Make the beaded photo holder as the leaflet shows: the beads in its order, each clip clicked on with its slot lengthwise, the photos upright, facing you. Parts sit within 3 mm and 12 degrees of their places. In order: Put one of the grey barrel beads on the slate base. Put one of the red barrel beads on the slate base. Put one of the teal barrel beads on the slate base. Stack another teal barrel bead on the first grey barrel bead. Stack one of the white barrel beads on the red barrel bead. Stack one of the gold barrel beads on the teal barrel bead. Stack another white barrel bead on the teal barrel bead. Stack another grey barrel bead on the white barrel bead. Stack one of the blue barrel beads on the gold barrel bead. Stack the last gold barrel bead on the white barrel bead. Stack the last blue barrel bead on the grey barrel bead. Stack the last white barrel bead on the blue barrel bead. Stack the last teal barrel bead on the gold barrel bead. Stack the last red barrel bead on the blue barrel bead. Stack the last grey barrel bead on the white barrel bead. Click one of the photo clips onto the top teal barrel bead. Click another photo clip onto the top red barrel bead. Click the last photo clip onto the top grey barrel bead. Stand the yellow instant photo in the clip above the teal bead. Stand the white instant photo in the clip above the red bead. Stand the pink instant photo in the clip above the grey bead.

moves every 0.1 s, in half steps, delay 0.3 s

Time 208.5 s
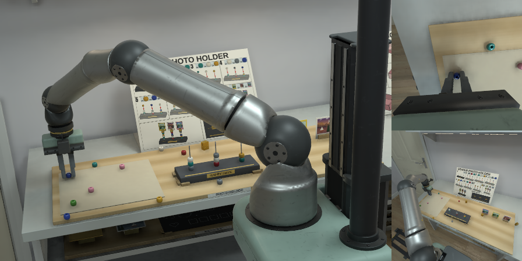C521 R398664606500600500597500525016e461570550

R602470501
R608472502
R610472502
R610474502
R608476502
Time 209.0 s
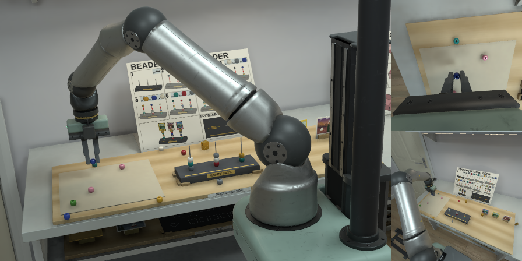C521 R422655606499600500597501525016e473550546

R608476502
R608476502
R608478502
R607478504
R608480502
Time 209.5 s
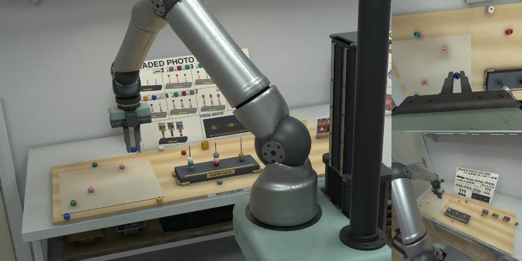C521 R452648606499600500597501525016e490535544

R608480502
R610480502
R610482502
R610484502
R608484502
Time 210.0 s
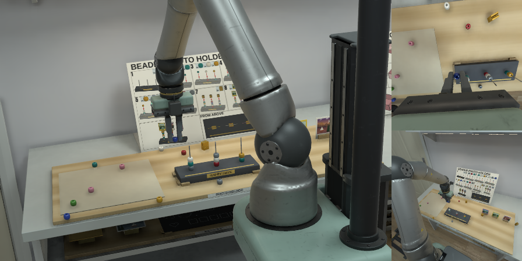C521 R482642606499600500597501525016e506526541

R607486504
R602492502
R587498502
R567504502
R542510503
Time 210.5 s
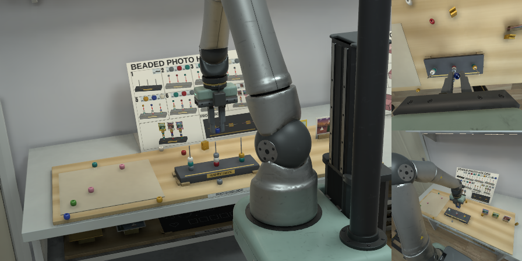C521 R512639607499600500597501525016e520521539

R522514501
R508510500
hold
hold
hold
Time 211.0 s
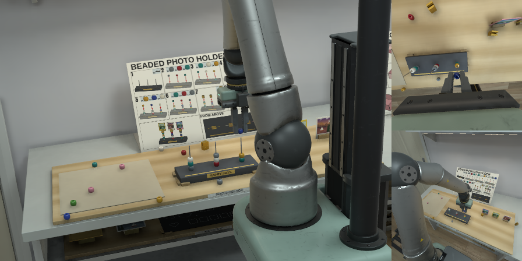C521 R523641607500600500597500525016e522521540

hold
R500510500
R500520500
R500528500
R500532500
R500542500
R500550500
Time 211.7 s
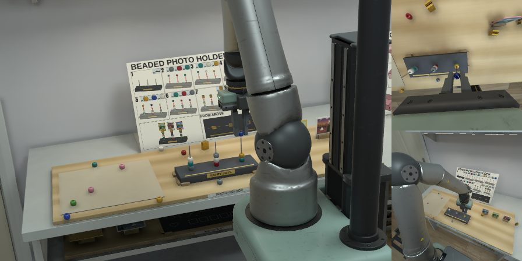C521 R523644607500600500597500525016e520522543

R500544500
R500528500
R500512500
hold
hold
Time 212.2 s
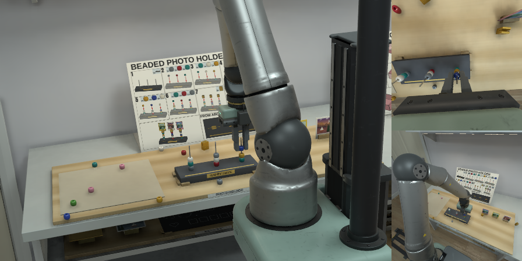C521 R523655607500600500597500525016e517526551

hold
R500502500500500500513
hold
hold
hold
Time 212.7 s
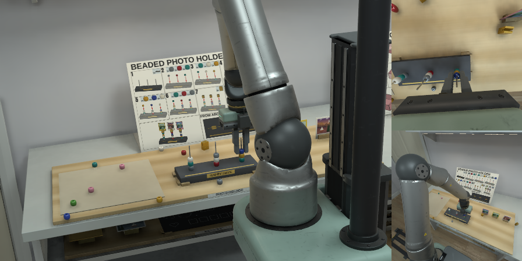C521 R523656607500600500597500525020e517526551

R500490500
R500478500
R500458500
R496434497
R484432487
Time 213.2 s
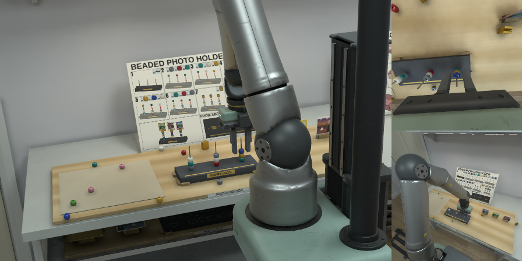C521 R523654607500600500597500525029e517525549

R461450470
R438476453
R425498440
R417512436
R415522436
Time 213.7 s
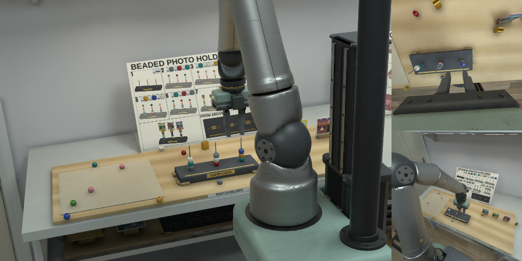C521 R515640601500600500597500525029e522519535

R417526436
R417530436
R417532436
R419534436
R421534439
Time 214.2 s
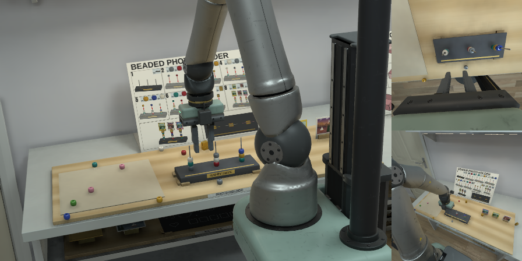C521 R492646583500600500597500525029e518519529

R423534439
R433536447
R449538461
R468534475
R484526487
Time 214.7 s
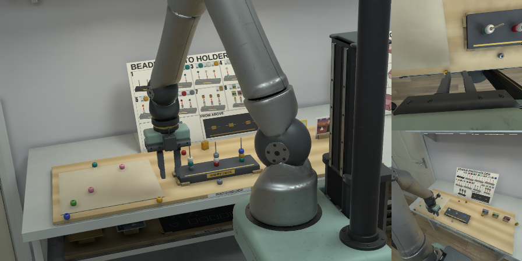C521 R471655567500600500597500525029e504523527

R495516497
hold
R500500500
hold
hold
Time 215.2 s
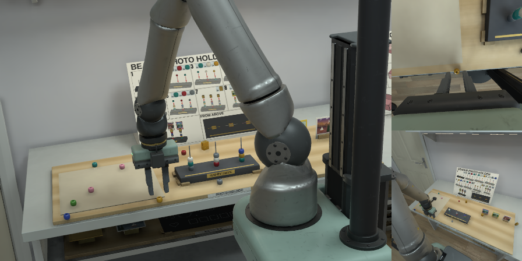C521 R466662564500600500597500525029e498526529

R500514500
R500526500500500500493
R500530500
R500524500
R500514500
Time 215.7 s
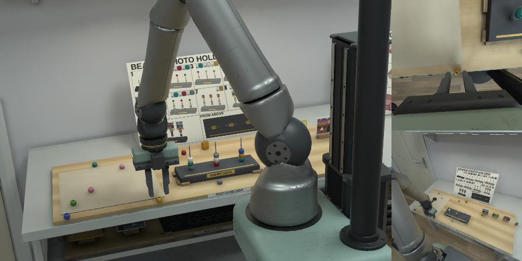C521 R466664564500600500597500525024e496527530

hold
R500500500
R500500500500500500490
hold
hold
hold
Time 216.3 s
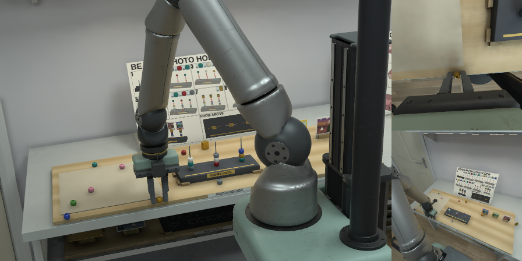C521 R466668564500600500597500525022e493529532

hold
R500500500500500500495
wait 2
R502488502
R503474505
R510456518
R521442537
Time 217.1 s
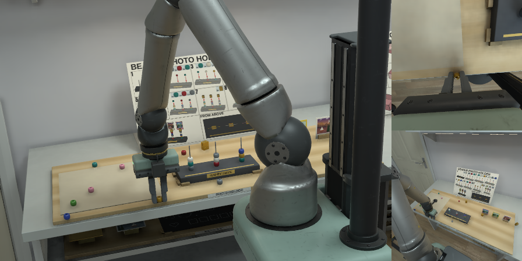C521 R466667564500600500597500525015e494528531

R532438554
R540440565
R543444570
R542446572
R541452570
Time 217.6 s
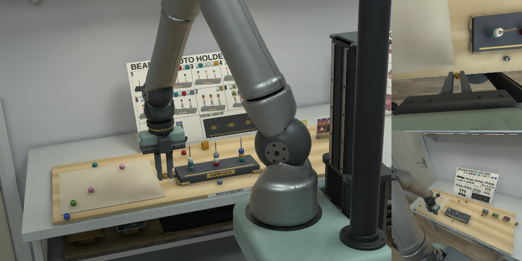C521 R473652575499600500597501525015e507522530

R539460567
R533474558
R527488546
R518502530
R511510517
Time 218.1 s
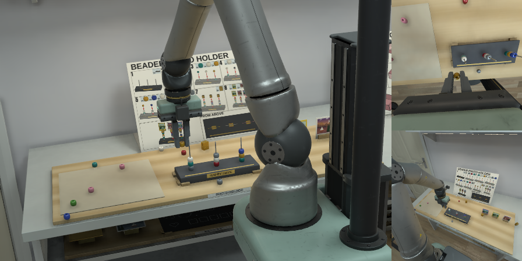C521 R484640593500600500597500525015e513521533

R503510507
hold
hold
hold
R500508500
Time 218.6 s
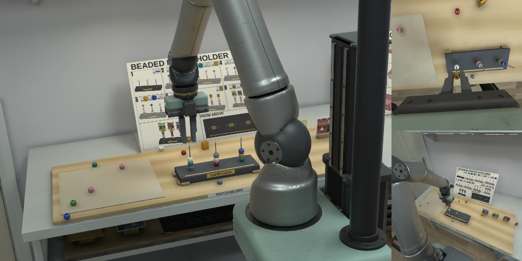C521 R486641598500600500597500525015e512522535

R500516500
R500522500
R500526498
R500532498
R500538500
R500534500
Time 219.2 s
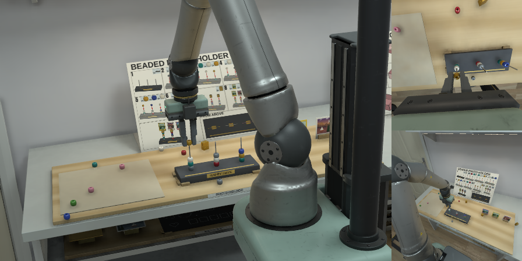C521 R486645598500600500597500525015e509523538

R500522500
hold
R500502500
hold
hold
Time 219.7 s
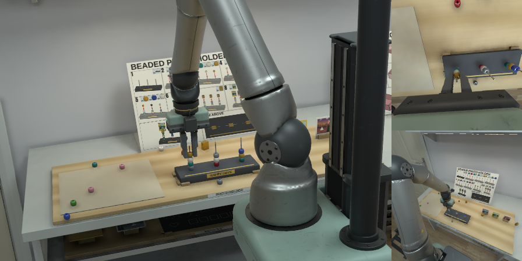C521 R486653597500600500597500525015e506526541

R500500500500500500513
hold
hold
hold
R500494500
R500482500
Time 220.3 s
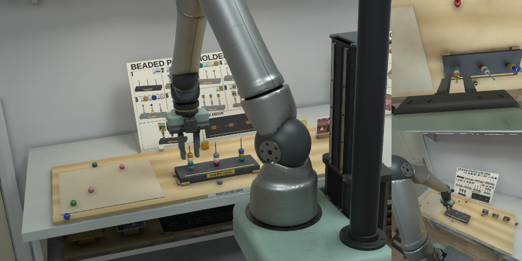C521 R486653597500600500597500525028e506526541

R498462500
R495442497
R479444485
R455466470
R431488457
R419502449
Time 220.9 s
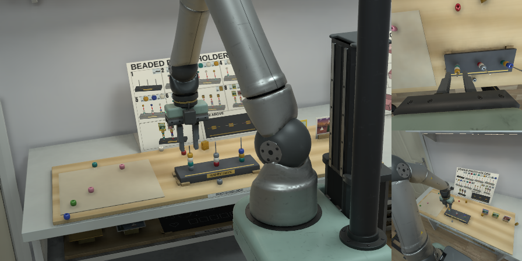C521 R485643597500600500597500525028e511522535

R415512446
R415516446e469510492
R416516444
R415516446
R415520446
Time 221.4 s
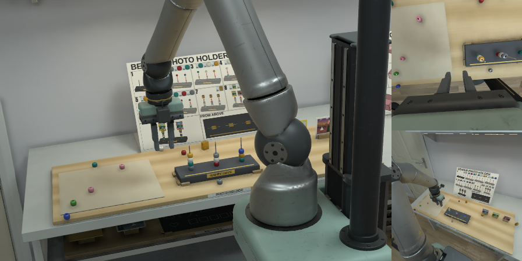C521 R465642584500600500597500525028e505523530

R415522446
R415522446
R415522446
R417524446
R417526446
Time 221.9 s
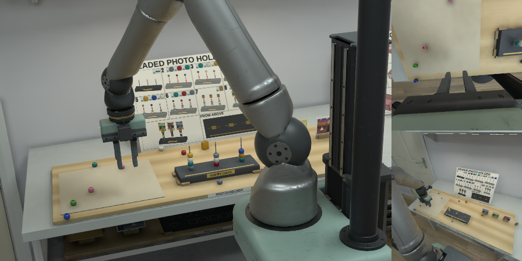C521 R442647569500600500597500525028e492529526

R419526449
R423526449
R434528456
R450530467
R469528481
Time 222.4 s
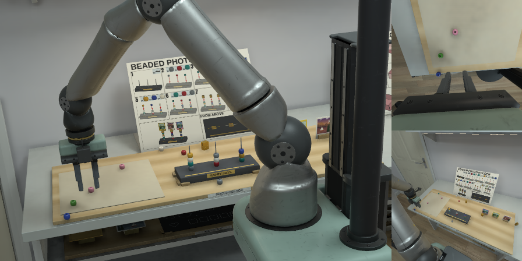C521 R419654555500600500597500525028e478538521

R484522491
R495514497
R498506500
hold
hold
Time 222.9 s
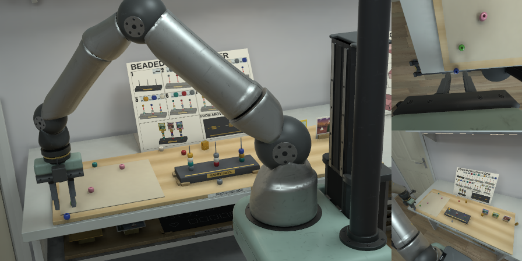C521 R409661548500600500597500525028e471544519

R500514500
R500526500500500500493
R502530500
R502524500
R500514500
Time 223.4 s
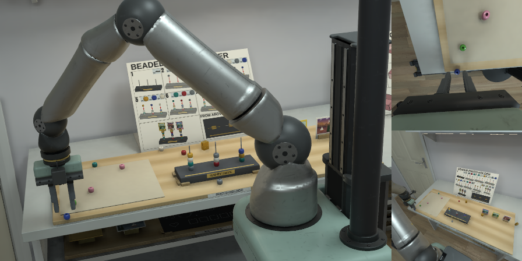C521 R409664548500600500597500525028e470545520

hold
hold
R500500500500500500490
hold
hold
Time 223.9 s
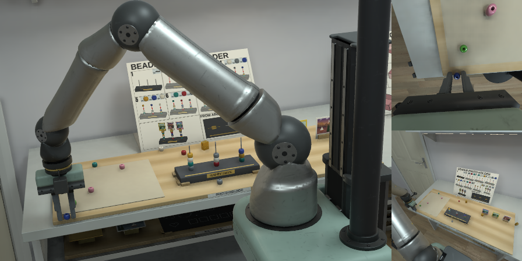C521 R409668548500600500597500525021e468547520

hold
R500500500500500500495
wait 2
R502486500
R507470504
R531460517
R555458532
